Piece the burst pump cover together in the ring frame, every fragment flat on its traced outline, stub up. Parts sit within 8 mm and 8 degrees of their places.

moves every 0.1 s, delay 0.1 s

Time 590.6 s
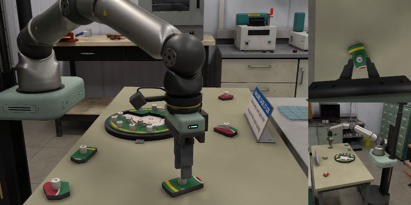C516 R512583396500600500478500598032e454500461

R500509500
R500506500
hold
R500501500
R500500500500500500475
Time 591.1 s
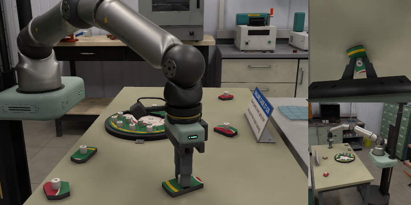C516 R512587396500600500478500598025e455502461

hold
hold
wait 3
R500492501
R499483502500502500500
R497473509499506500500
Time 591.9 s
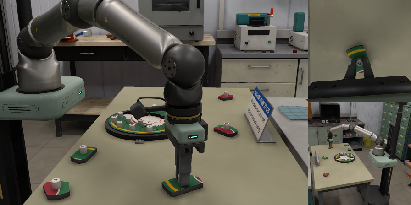C516 R512586396500600500478500598016e455501461

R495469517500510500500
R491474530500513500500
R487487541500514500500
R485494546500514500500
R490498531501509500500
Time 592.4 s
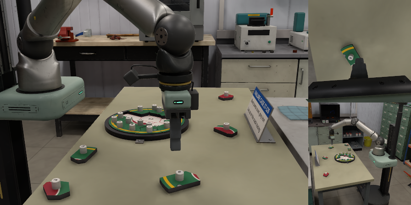C516 R508573409500600499498501600000e451480470

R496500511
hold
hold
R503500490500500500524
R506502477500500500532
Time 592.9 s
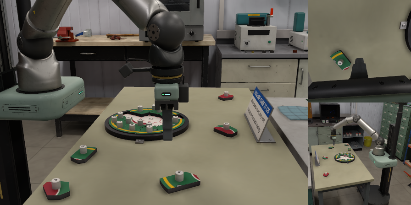C516 R506573417500600500506500600000e449473475

R510508463
R513513456
R509517469
R503518488
R501510497499500500500
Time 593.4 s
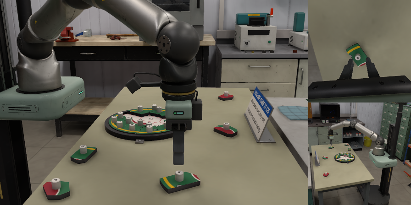C516 R511578400500600501506499600032e454492465

R500504499
hold
hold
R501504500
R501508500
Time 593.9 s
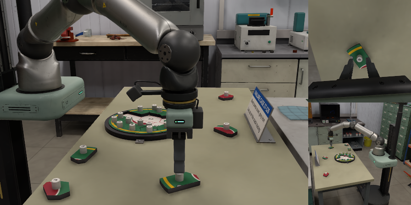C516 R511581399500600500506500600032e454494464

R501512500
R500512500500500500493
R500509500
R500506500
R500503500
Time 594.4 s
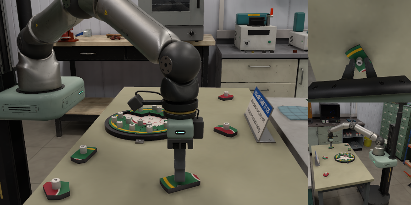C516 R511586399500600500506500600025e455496463

hold
R500500500500500500475
hold
hold
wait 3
R500492500
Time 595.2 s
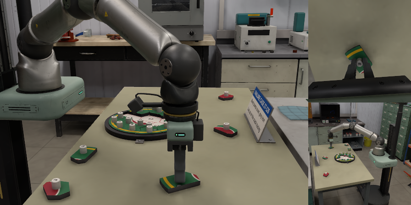C516 R511587399500600500506500600016e455497463

R499483502500502500500
R497473508500506500500
R495469517500509500500
R491474530500512500500
R488484540500513500500
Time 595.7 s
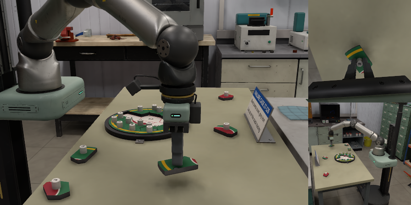C516 R510577403500600500514500599016e453487467

R486493545500513500500
R485497547501513500500
R484499548501513500500
R485499548500513501500
R485499548500513501500
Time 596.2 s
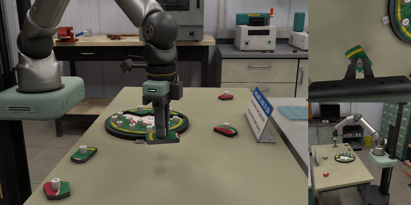C516 R502573428501600500539500592016e449466483

R485499548501513500500
R484499547501513500500
R485499548500513500500
R485499548500513500500
R485499547501513501500
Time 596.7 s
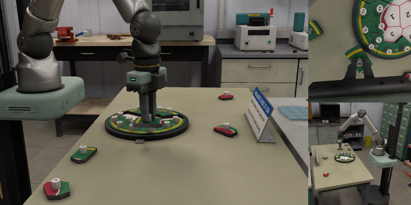C516 R493573454500600499561500579016e444453499

R485499548501513501500
R485499548500513500500
R485499548500513500500
R485500547501513500500
R486502546501513500500
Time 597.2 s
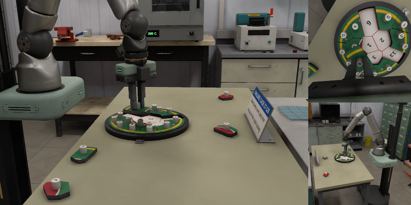C516 R485573481500600499579500561016e437445514

R486504543500513500500
R490508533500512500500
R493511522501511500500
R496513511501507501500
R498512504
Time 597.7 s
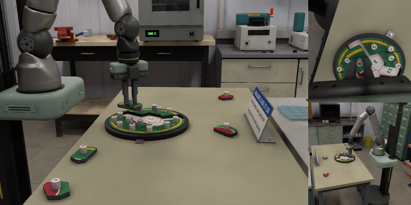C516 R478577501500600500591500541016e434442523

R501509501500501500500
R501506500
hold
hold
hold
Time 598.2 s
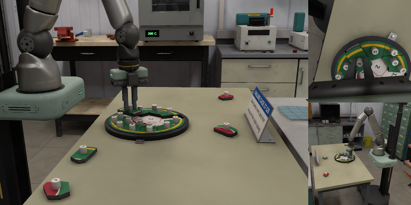C516 R478582503500600500592500538016e439444523

R499501500500499500500
R499503499
R499505500
R499506500
R498505500
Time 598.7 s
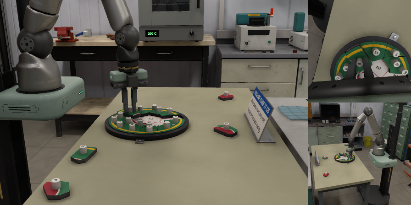C516 R478583503499600500592500539016e440445522

R498504500
R499503501
R499502500
hold
R500501500500500500510
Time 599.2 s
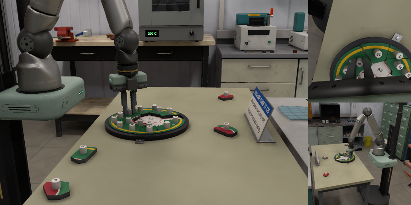C516 R477585502500600500592500539016e442446521

R500501500500500500508
hold
hold
hold
hold
R500492500
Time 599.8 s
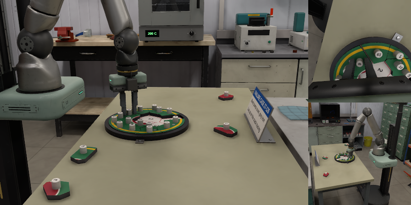C516 R477586502500600500592500539024e442446521

R501484501500499500508
R503478502500495500500
R507475504500491500500
R516479511500487500500
R526487517500483500500
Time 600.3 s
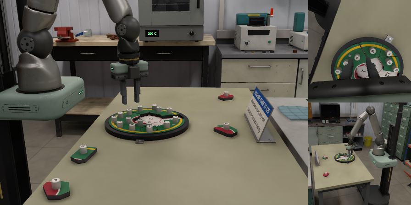C516 R480575504500600500588500548032e434442524

R534495521500482500500
R537499524500482500500
R539500525500482500500
R540500525500481500500
R540500525500481500500
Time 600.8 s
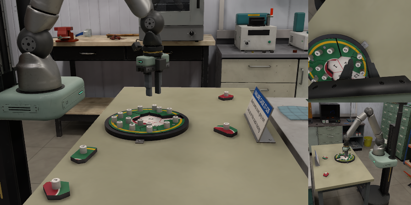C516 R499573517499600500566501575032e441445527

R539500525500482499500
R539500525500482499500
R539500525500482500500
R539500525500482500500
R539500525501482499500
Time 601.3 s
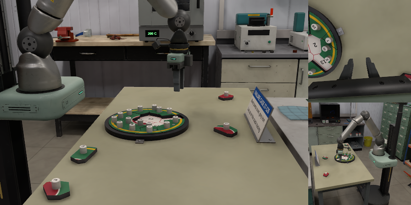C516 R521573531499600499535501594032e453452531

R539500525501482499500
R540501525500482500500
R540500525500481500500
R539500525500481499500
R539502525500482499500
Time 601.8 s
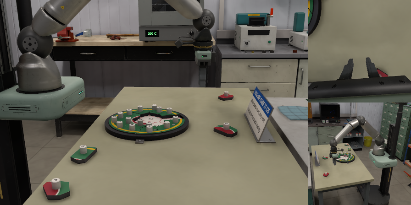C516 R543573545500600500500500600032e467464533

R539505526500482500500
R538509523500482500500
R535511522500482499500
R528512518500483499500
R519511512500484499500
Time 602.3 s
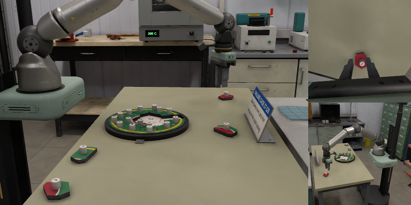C516 R564577558500600500465500594032e481484539

R510509505500490499500
R503506502
R501503501500499500500
hold
hold
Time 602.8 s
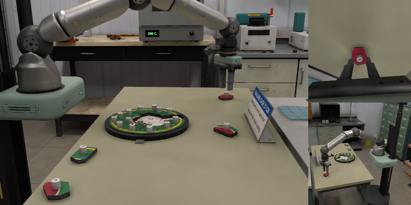C516 R568581560500600500453500588032e485492540

hold
R500504500
R500508500
R500511500
R500512500500500500493
R500510500
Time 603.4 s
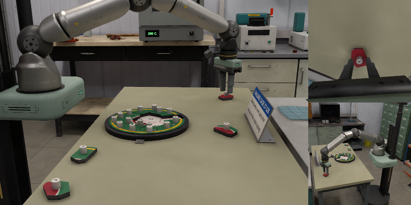C516 R568584560500600500453500589030e485494540

R501506500
hold
R500501500
R499500500500500500475
hold
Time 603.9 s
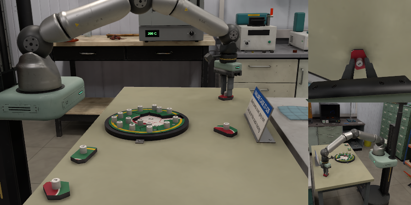C516 R568587560500600500453500589016e486496541

R500500500
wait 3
R500492500
R499483499500502500500
R493473494500507500500
R486470487500512500500
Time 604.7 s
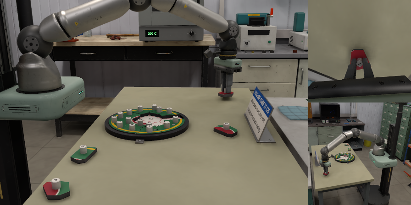C516 R567582560500600500456500590016e485493540

R475475477501515500500
R467485469500517500500
R462492465500517500500
R460497464500517500500
R459499463500517501500
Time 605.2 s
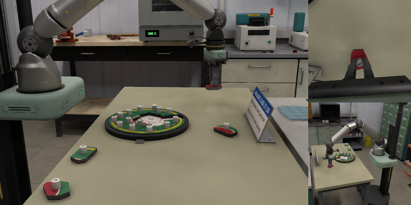C516 R551573545501600500485500599016e473472534

R459500463500516501500
R460500463500516500500
R460499464500517500500
R460499464500517501500
R460499464500516501500
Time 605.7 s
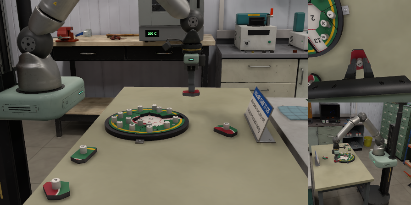C516 R528573524501600500518500598016e459457526

R460499463500517500500
R459499463500517500500
R460500463500516501500
R460500464500516501500
R461502465500517500500
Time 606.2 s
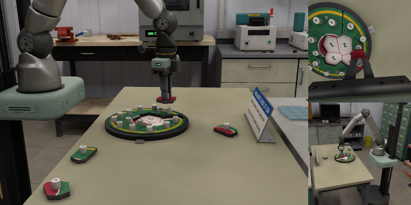C516 R505573503500600500548500588016e447449520

R464505467500517500500
R472509475500516501500
R481511483500514501500
R491512491499509500500
R497512497
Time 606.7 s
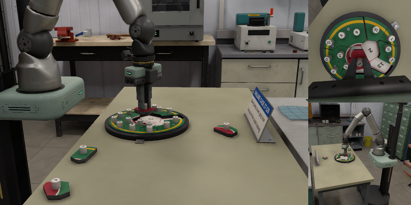C516 R490578489500600500571500570016e441446515

R499509500
R500506500500500500500
hold
hold
R500500500
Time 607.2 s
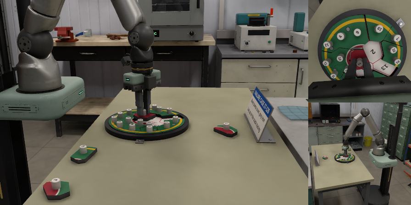C516 R489581489500600500573500569016e444448514

hold
hold
R500503500
R500507500
R498508500
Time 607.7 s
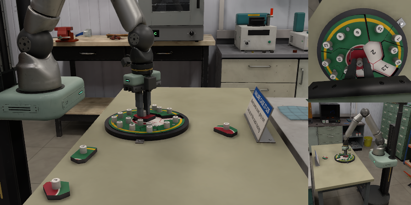C516 R489583489500600500572500569016e445449514

R496506499
R497504499
R499503500
R500501500
R500501500500500500510
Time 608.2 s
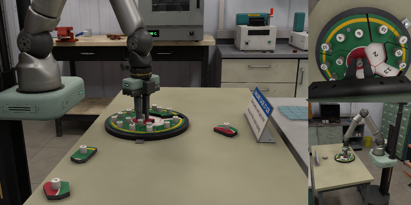C516 R488585489500600500572500569016e447450513

R500501500500500500508
hold
hold
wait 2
R500493500
R499485499500499500508
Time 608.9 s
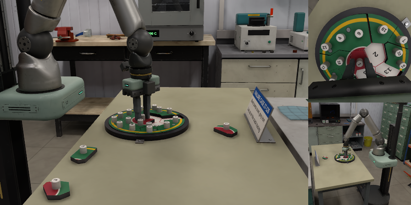C516 R488585489500600500572500569024e447450513

R497477497500496500500
R495474492500493500500
R489479481500490500500
R482487469500486500500
R476494460500485500500
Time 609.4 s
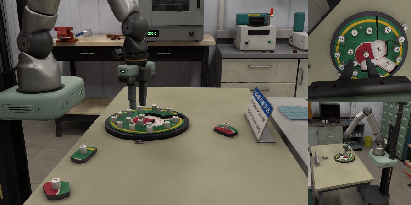C516 R485574483500600500563500578032e437445514

R472498455500485500500
R471500453500485500500
R472501453500485500500
R472503453500485501500
R471505453499485501500
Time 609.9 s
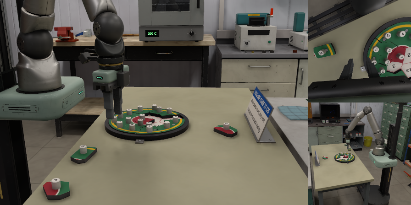C516 R469573457501600500538499593032e430445502

R472508455499484500500
R474510458500484500500
R480512467500486500500
R487512478499487500500
R493509489499492500500
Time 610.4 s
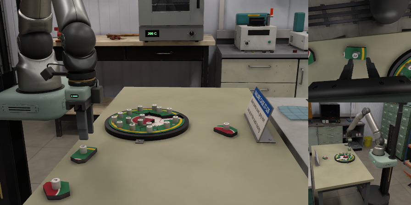C516 R456579435500600501510499600032e425450486

R498506496500497500500
R500503499
hold
hold
hold
R500504501
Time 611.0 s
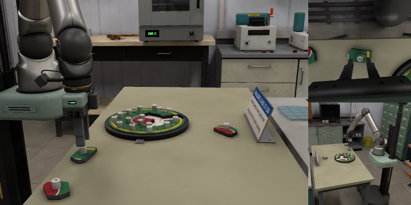C516 R455581433500600500504500600032e425452483

R500508502
R500511501
R500511500500500500493
R500509500
R500506500
